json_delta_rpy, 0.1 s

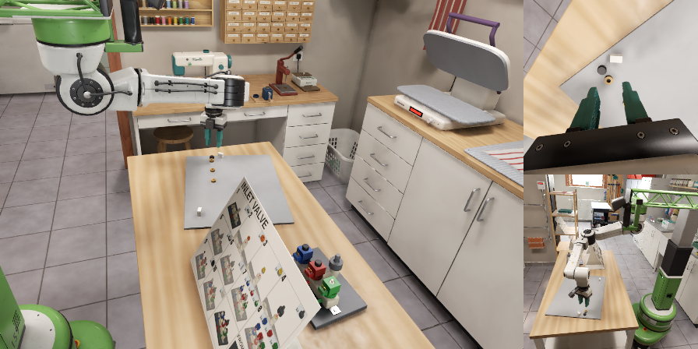R 699 417 93, -1 -1 -100, 85 -53 0, 36. Base. Camera 466 -865 769, 28 80 -53, 95 -29 7

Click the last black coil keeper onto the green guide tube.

{"arm": {"position": {"x": -1.2, "y": 4.2, "z": -5.7}, "rotation": {"roll": -0.1, "pitch": -0.1, "yaw": 0.4}}}
